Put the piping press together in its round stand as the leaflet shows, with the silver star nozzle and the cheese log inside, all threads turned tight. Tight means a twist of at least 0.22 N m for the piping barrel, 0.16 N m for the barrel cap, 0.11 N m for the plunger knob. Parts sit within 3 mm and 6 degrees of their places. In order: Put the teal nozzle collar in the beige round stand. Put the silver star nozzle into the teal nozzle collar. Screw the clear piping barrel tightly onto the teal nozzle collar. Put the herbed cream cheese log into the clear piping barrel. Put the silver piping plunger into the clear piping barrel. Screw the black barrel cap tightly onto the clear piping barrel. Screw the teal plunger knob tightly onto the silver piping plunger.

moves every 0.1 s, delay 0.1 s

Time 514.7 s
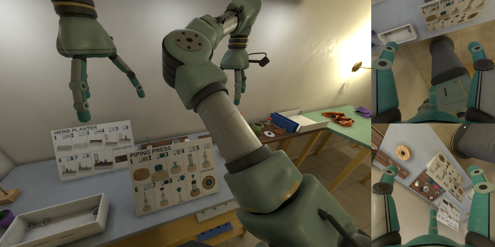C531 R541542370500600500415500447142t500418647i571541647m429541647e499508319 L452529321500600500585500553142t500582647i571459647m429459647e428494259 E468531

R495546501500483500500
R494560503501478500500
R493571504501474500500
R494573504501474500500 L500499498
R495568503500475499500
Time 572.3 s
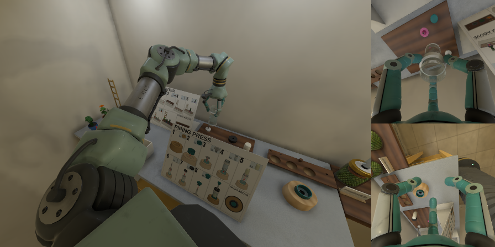C540 R652594257500600500404500472055t500464647i531518647m469518647e585511256 L537601394500600500408500539050t500532646i529484646m472484646e480531353 E544540

hold
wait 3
Lt500483494i476512490m523513490
hold
hold
L500498498 B500500498
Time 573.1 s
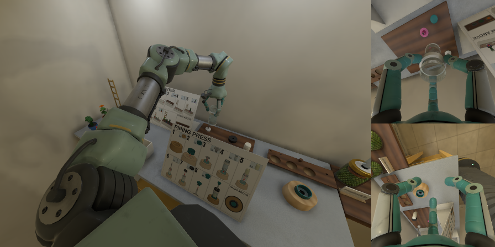C540 R652594257500600500404500472055t500464647i531518647m469518647e585510256 L537601394500600499408500539050t500532646i529483646m472483646e479531353 E544540

B498502491
B496504480
B495506469
B494508459
L500498497 B492510450
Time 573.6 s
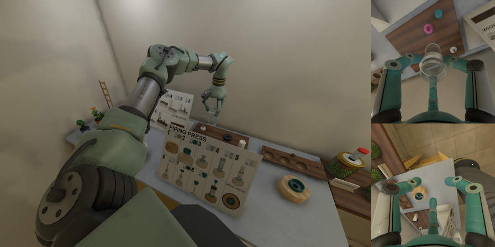C540 R652594257500600500404500472055t500464647i531518647m469518647e585510257 L537601394500600499408501539050t500532646i529483646m472484646e478531352 E544540

B490512441
Li475513490m524512489 B489514434
B489515429
B488515424
B487516421
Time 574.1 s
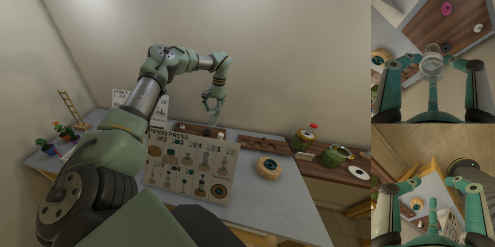C540 R652594257500600500404500472055t500464647i531518647m469518647e585510258 L538601394500600499408500539050t500532646i529483646m472483646e477531352 E544540

B487517419
B488517419
B488516420
B488516423
B488515428
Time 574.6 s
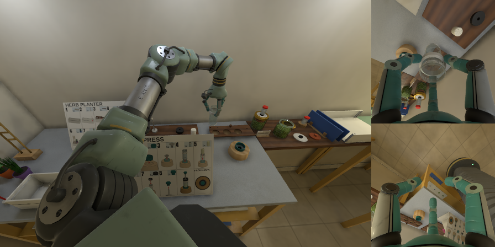C540 R652594257500600500404500472055t500464647i531518647m469518647e585510258 L538601394500600499408500539050t500532646i529483646m472483646e477531352 E544540

B489513434
B491512440
B492511448
B493509457
B494506468
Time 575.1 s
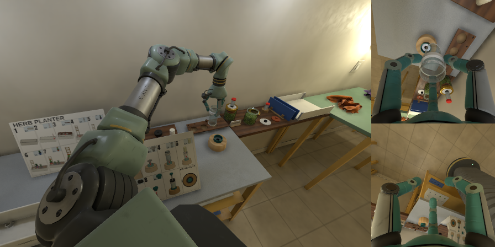C540 R652594257500600500404500472055t500464647i531518647m469518647e585511257 L538601394500600499408500539050t500532646i529483646m472483646e479531353 E544540

B496504478
B498502489
hold
hold
hold
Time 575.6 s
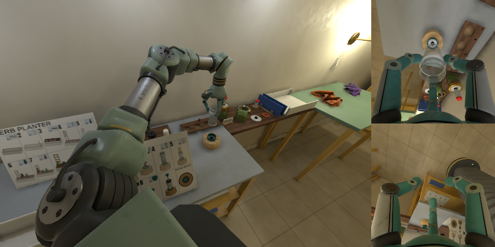C540 R652594257500600500404500472055t500464647i531518647m469518647e585511256 L538601394500600499408500539050t500532646i529483646m472483646e480531353 E544540

hold
hold
L499498497500499500500
L500502498500492500500
L502507498500484500500e506514502
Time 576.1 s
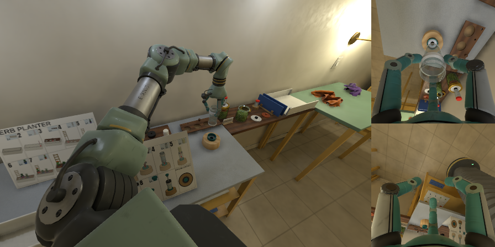C540 R652594257500600500404500472055t500464647i531518647m469518647e585510256 L538601394500600499408500538050t500532646i529483646m472483646e480531353 E544540

L503513499500471500500
L504518500501461500500
L504525500501455500500
L505530499501454500500
L504536499500461500500
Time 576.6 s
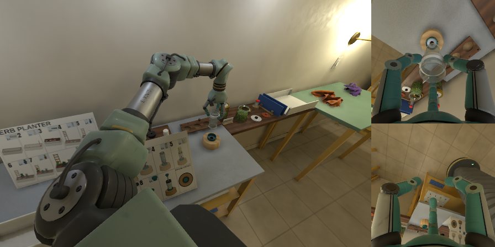C540 R652594257500600500404500472055t500464647i531518647m469518647e585510255 L539609394500600500400500492050t500532646i529483646m472483646e481536354 E544540

L503537498500471500500
L501533499500484500500
L500525498
L499514498
L499505498501499500500
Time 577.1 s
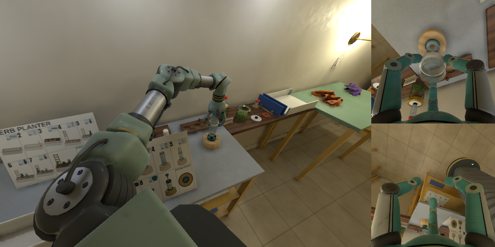C540 R652594257500600500404500472055t500464647i531518647m469518647e585510255 L540623394500600500408500460050t500532646i529483646m472483646e483545355 E544540

L499500498
Li475512489
hold
hold
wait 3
L500499497500493500500
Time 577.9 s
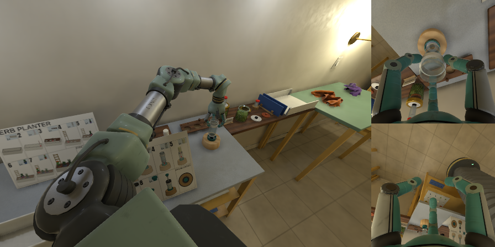C540 R652594257500600500404500472055t500464647i531518647m469518647e585510255 L540624395500600500409500460050t500532646i529483646m472483646e483546355 E544540

L500501497499486500500
L501504498499480500500
L501506498499479499500
L500509498500484499500
L500512498
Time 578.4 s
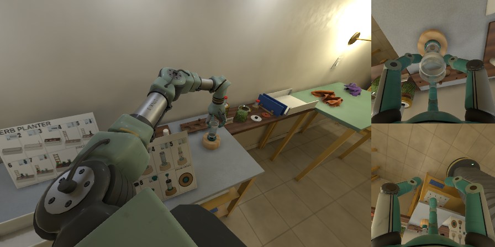C540 R652594257500600500404500472055t500464647i531518647m469518647e585510256 L541626395500600499419500441050t500532646i529483646m472483646e484548355 E544540

L499513498500497500500
L499513498
L499508498
hold
hold
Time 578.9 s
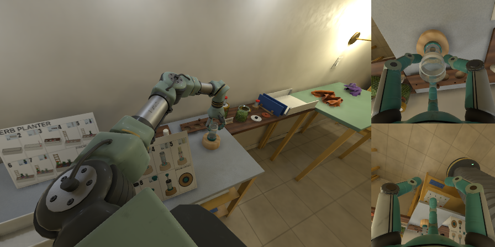C540 R652594257500600500404500472055t500464647i531518647m469518647e585510255 L541632395500600499422500437050t500532646i529483646m472483646e485551355 E544540

hold
hold
L500502498500507500500
L499503497500515500500
L499504497500528500500
L499505498500539500500
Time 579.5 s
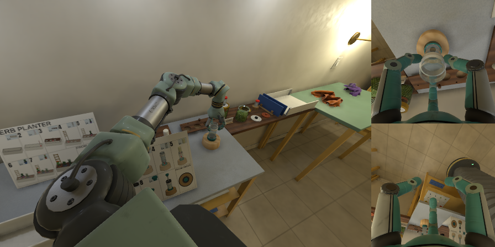C540 R652594257500600500404500472055t500464647i531518647m469518647e585511256 L541632395500600499419500442050t500532646i529483646m472484646e485552355 E544540

L499505498500552500500
L499504498500561500500i475514488m525511489
L499504499500567500500
L500504499500569500500
L500504499500570500500t500482494i474514488m526512489
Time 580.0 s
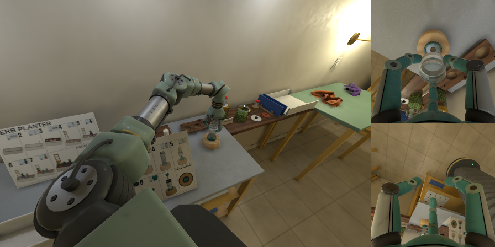C540 R652594257500600500404500472055t500464647i531518647m469518647e585511256 L541632395500600499401500510050t500532646i529483646m472483645e486552356 E544540

L500504498500570500500
L500504498500570500500t500481493i472514487
L500504498500570500500
L500504498500570500500i473513488
L500504498500570499500
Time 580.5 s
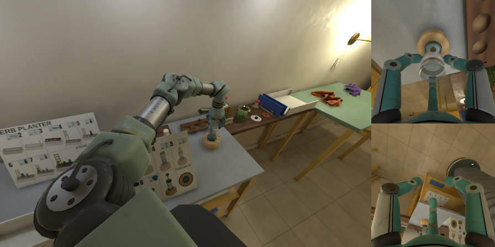C540 R652594257500600500404500472055t500464647i531518647m469518647e585511256 L541632395500600499455500590049t500532646i529483646m472483645e487552355 E544540

L500504498500570499500
L499504498500570499500i472514488m526514489
L499504498500570500500
L499504498501571500500
L500504498501571500500
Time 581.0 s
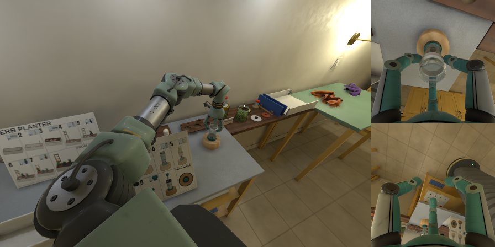C540 R652594257500600500404500472055t500464647i531518647m469518647e585511256 L541632395500600500552500586049t500532645i529482646m472483645e486552355 E544540

L499504497500570499500
L499504498500570500500
L499504498500570500500
L499504498500570500500
L499504498500570499500
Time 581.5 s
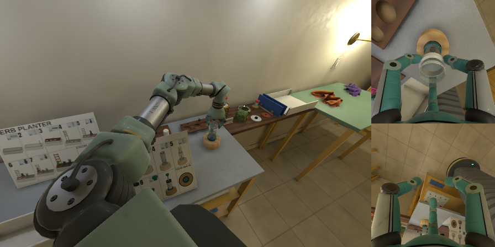C540 R652594257500600500404500472055t500464647i531518647m469518647e585511256 L541633395500600500600500502049t500531645i529482646m472483646e486552355 E544540

L499504498500570499500t500483494i473516487m526513488
L498504498500571499500
L498504498500571500500
L498504498500570500500
L498504498500570500500t500482493i472515487m527513488
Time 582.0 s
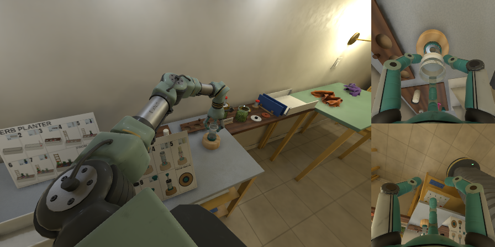C540 R652594257500600500404500472055t500464647i531518647m469518647e585511256 L541633395501600500555499416049t500532645i529483646m472483645e486552356 E544540

L498504498500569500500
L498504498500562500500
L499504497500551500500t500486495i478512491m521510491e508501498
L499501497500533500500t500495499i492504498m508504498
L499498497t500501500i501500500m499500500
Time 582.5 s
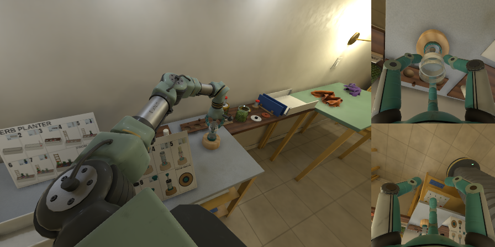C540 R652594257500600500404500472055t500464647i531518647m469518647e585511256 L541633395501600500466500406050t500532645i529483646m472483645e486552356 E544540

L499497498500506501500t500502500i502499500m499499500
L500497499500500501500t500503500i503499500m498499500
L500497499500494500500t500503500i502499500m498499500
L500497498500485500500
L499497498500473500500m499499500
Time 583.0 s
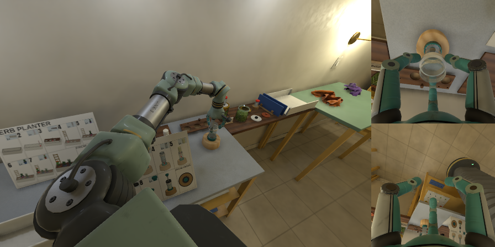C540 R652594257500600500404500472055t500464647i531518647m469518647e585510255 L541632395500600499455499411056t500536646i532481646m469481645e486550355 E544540

L499497498500461500500t500502500m499499500
L499498498500448500500t500502501i501500501m498499501
L499498498500437500500t500502501
L499498498500429501500
L499498498500426501500t500501500i501500500
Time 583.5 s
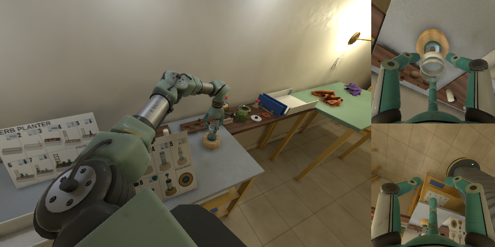C540 R652594257500600500404500472055t500464647i531518647m469518647e585510256 L541632395500600499512499401061t500539646i533481647m467480646e486550355 E544540

L500498497500425501500m499500500
L500498497500426500500
L499498498500426500500
L499499498500425500500
L499499498500425501500
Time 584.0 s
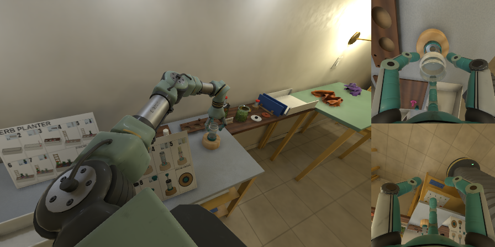C540 R652594257500600500404500472055t500464647i531518647m469518647e585510256 L541632395500600499593499464063t500539646i534481647m466480646e486551355 E544540

L499499498500425501500
L499498498500426501500
L499498497500425501500
L499498497500425500500
L500498497500425500500
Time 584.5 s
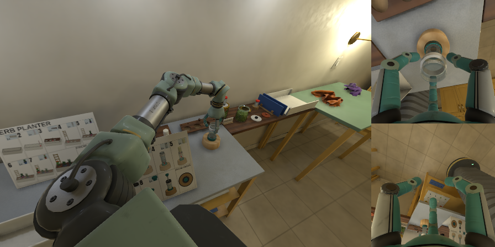C540 R652594257500600500404500472055t500464647i531518647m469518647e585510255 L541632395500600499575501566063t500539646i534481647m466480646e486551355 E544540

L500498498500426500500
L500498498500426501500
L499499498500425501500
L499499498500425501500
L499499498500425500500
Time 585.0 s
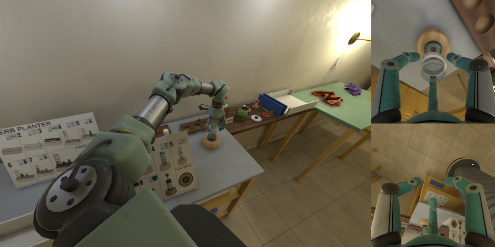C540 R652594257500600500404500472055t500464647i531518647m469518647e585510255 L541632395500600499477501597063t500539646i534481647m466480646e485551355 E544540

L499498498500425500500
L499498498500425500500
L500498498500426501500
L500498498500426501500
L500498497500427500500
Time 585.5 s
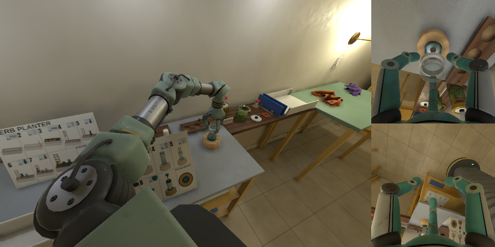C540 R652594257500600500404500472055t500464647i531518647m469518647e585510255 L541632395500600500403500525063t500539646i534481647m466480646e485552355 E544540

L499498497500436500500
L499498497500448500500t500496500i496502500m503502500
L499498498500465500500t500495500m504502500
L499498498500480500500i495502500m504502500
L499499498500491500500t500495500i495502500m504502500
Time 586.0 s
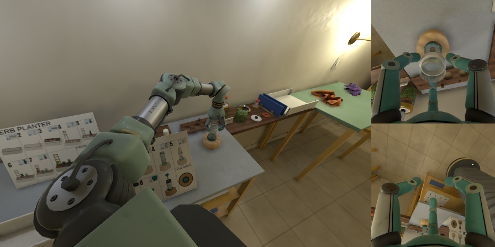C540 R652594257500600500404500472055t500464647i531518647m469518647e585510255 L541632395500600500418500442058t500537646i532482647m468481646e485552355 E544540

Lt500496500i496502500m504502500
Lt500498499i497502499m503502499
Lt500491497i486508495m513508496
Lt500483493i477513489m522513490
Lt500481493i475514488m524514489
Li476513490
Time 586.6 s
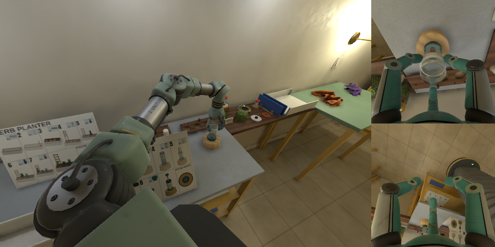C540 R652594257500600500404500472055t500464647i531518647m469518647e585510255 L541632395500600500423500436049t500532646i528484646m471484646e485553355 E544540

Li477513490m523513490
L499499498500504500500
L499502498500510499500t500483494i477512490
L499503498500521499500
L499504497500533499500i478512490m522512490
L499504498500545500500
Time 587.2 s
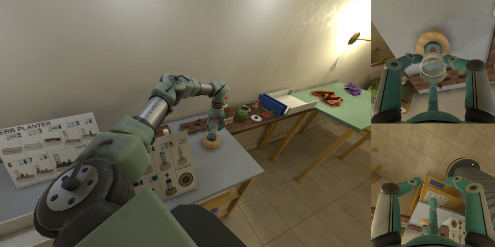C540 R652594257500600500404500472055t500464647i531518647m469518647e585510256 L541633395501600500417500444048t500532646i528484646m471484646e485553355 E544540

L499504498500556500500
L499504498500564500500
L499504498500569500500
L499504498500570500500t500482494i477513490m523513490
L499504498500570500500
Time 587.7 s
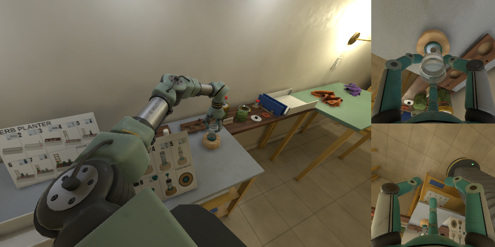C540 R652594257500600500404500472055t500464647i531518647m469518647e585511256 L541633395501600499402501519048t500532645i528484646m472484645e485553356 E544540

L499504498500570500500
L499504498500570500500
L499504498500571500500
L499504498500571500500
L500504498500570500500
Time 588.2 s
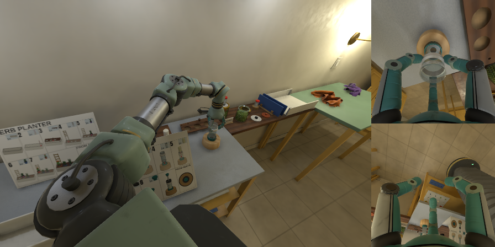C540 R652594257500600500404500472055t500464647i531518647m469518647e585511256 L541633395500600499464500593048t500532645i528484646m472484645e486553355 E544540

L500504498500570500500
L500504498500570500500
L500504498500570500500
L500504498500570500500
L500504498500571500500t500483494i477512490m522513491
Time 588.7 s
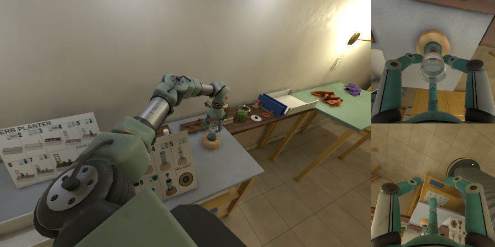C540 R652594257500600500404500472055t500464647i531518647m469518647e585511256 L541633396500600500560500580048t500531645i528484646m472483645e486553355 E544540

L500504497500571500500
L500504497500571500500
L500504497500570500500
L499504497500570500500
L499504496500570500500
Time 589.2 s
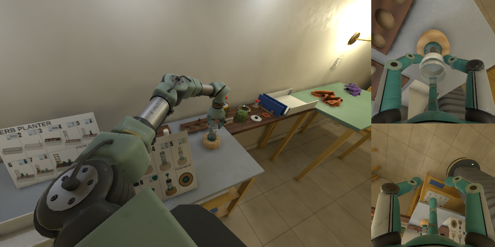C540 R652594257500600500404500472055t500464647i531518647m469518647e585511256 L541633395500600500600500491048t500531645i528484646m472483646e486553355 E544540

L499504496500570500500
L499504496500570500500
L499504496500571500500
L499504496500571500500
L498504496500571500500
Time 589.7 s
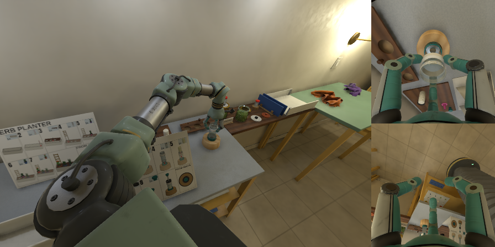C540 R652594257500600500404500472055t500464647i531518647m469518647e585511256 L541633395501600500546500411048t500531645i528484646m471484646e486553355 E544540

L498504496500565500500
L498504497500557500500
L498502497500541501500t500492497i488507496m512506496
L499499497500524501500t500500501i499500500m501500500e508498497
L499497497t500502500i501499500m499499500
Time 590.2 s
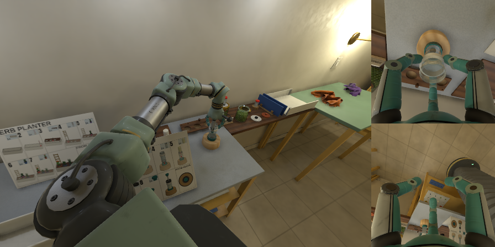C540 R652594257500600500404500472055t500464647i531518647m469518647e585511256 L541633395501600500461500408049t500531645i528484646m471483646e485553355 E544540

L498497498t500503500i502499500m498499500
L498497499500497500500t500503500i503499500m497499500
L498497499500490500500t500503500e503506499
L499497499500480500500i502499500
L499498498500468500500t500502500i502499500m499499500
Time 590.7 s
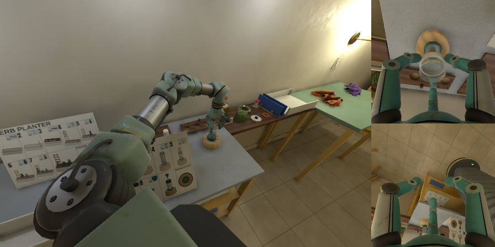C540 R652594257500600500404500472055t500464647i531518647m469518647e585511255 L541633395500600500456500410056t500536646i531482646m468482646e485551355 E544540

L500499498500455501500t500502500m499499500
L500499497500442501500t500502501m499499501
L500498497500433500500
L499498498500428500500i501499501
L499498498500427500500t500501500
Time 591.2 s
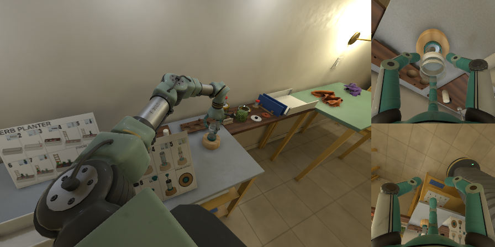C540 R652594257500600500404500472055t500464647i531518647m469518647e585511256 L541633395500600499521499402061t500539647i533481646m466480647e486553355 E544540

L499498498500427500500
L499498498500426501500
L499498498500426501500
L500498497500426501500
L500498497500427500500
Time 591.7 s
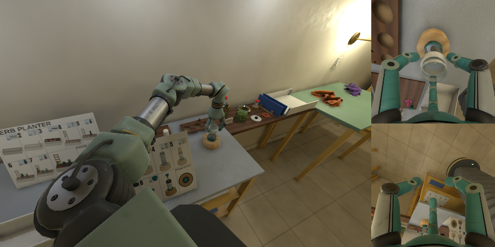C540 R652594257500600500404500472055t500464647i531518647m469518647e585511256 L541633395500600499596500472063t500540647i534480647m466480647e485553355 E544540

L500499498500427500500
L499499498500427500500
L499499498500432501500
L499498498500441501500
L499498498500457500500t500495500i495503500m505503500
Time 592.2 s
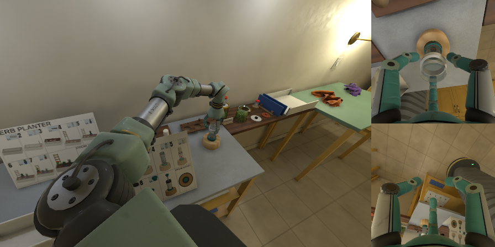C540 R652594257500600500404500472055t500464647i531518647m469518647e585511256 L541633395500600499572500569063t500540647i534480647m466480647e485554355 E544540

L500498498500473500500
L499498498500486500500t500495500i495503500m505503500
Lt500495500i496503500m504502500
L499499497t500494498i492505497m508505497
Lt500486495i482511492m518511492
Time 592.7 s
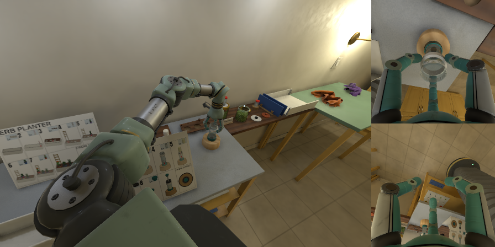C540 R652594257500600500404500472055t500464647i531518647m469518647e585511256 L541633395500600499538501593052t500535647i529483647m471483647e485554355 E544540

Lt500481492i476514488m524515488
Lt500483494i479512490m522513490
Li479511491m521512491
hold
L499498498501501500500
L500500498500507500500
L500503497500515500500
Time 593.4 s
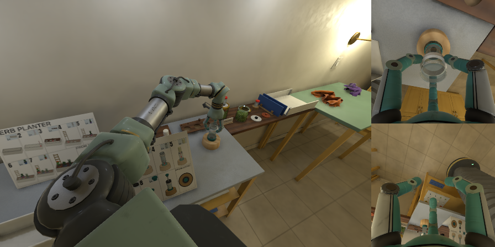C540 R652594257500600500404500472055t500464647i531518647m469518647e585511256 L541633395500600499538501592048t500533646i527484646m472484646e484554355 E544540

L500504497500527500500
L500504497500537500500
L499504497500541500500
L499504497500541500500
L499505497500540500500
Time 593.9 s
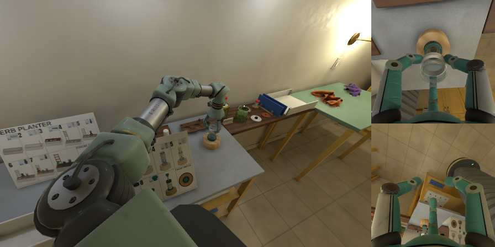C540 R652594257500600500404500472055t500464647i531518647m469518647e585511256 L541634395501600499574500568048t500533646i527484646m472484646e485555356 E544540

L499506498500540500500
L499508498500545500500
L499511498500550500500
L499512498500552501500
L499514499500551501500i479513491m522513491
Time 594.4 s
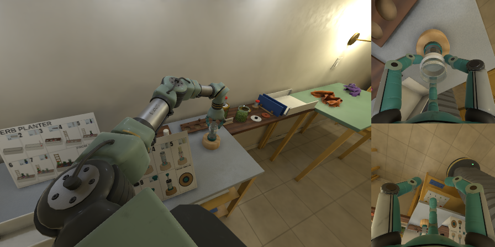C540 R652594257500600500404500472055t500464647i531518647m469518647e585511256 L541634396501600500599499511048t500532646i527484645m472484645e486555356 E544540

L500514499500549501500t500483494i478514490m523513490
L500514499500547500500
L499514499500546501500t500482494i478515490m525513490
L499513498500546501500t500481493i477516489m527514489
L499513497500544501500t500480492i477518488m530514487
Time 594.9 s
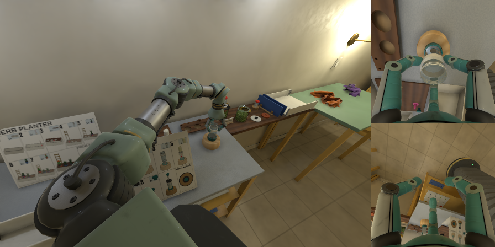C540 R652594258500600500404500472055t500464647i531518647m469518647e586511257 L542635397500600500584500446048t500532645i524481645m470485645e488556356 E544540

L499513497500540500500
L499513497500533500500i476518488
L499513497500525500500t500479492i476519487m531515486
L499513497500516501500t500478492i475520487m532516486
Li475520486
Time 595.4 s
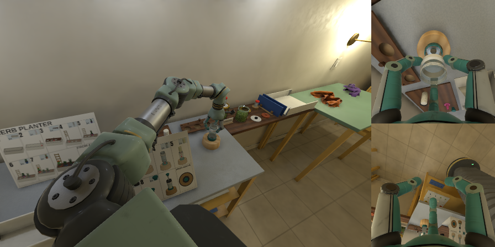C540 R652594258500600500404500472055t500464647i531518647m469518647e586511257 L542635396501600500549500413048t500531645i524481644m469486645e488555356 E544540

hold
L498513498499502500500
hold
hold
hold
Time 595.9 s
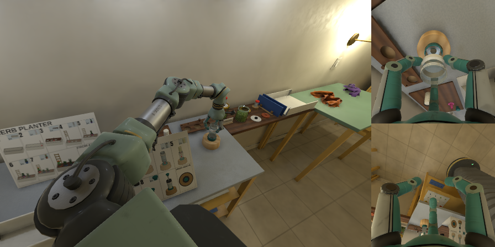C540 R652594258500600500404500472055t500464647i531518647m469518647e586511257 L542635397500600500545500411048t500531645i523481644m469486645e488555356 E544540

L498507497500500500500
L497502497499499500500
L497500497
L497498497t500483494i481514491m524512491
L497497497t500494498i493504498m508504498
L498497497t500500499i500499500m499500500
